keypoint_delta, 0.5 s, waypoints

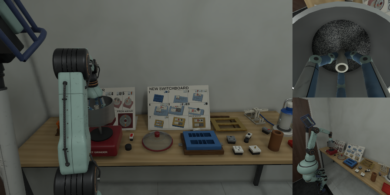R -300 471 911, 0 100 0, 76 0 65, 18, tips 0 -17 146, 16 9 147, -14 8 146. Base. Camera 724, -2 41 91, 100 5 0

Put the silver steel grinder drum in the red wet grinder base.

R500554499512500510489500490t502524486i469479474m524485483
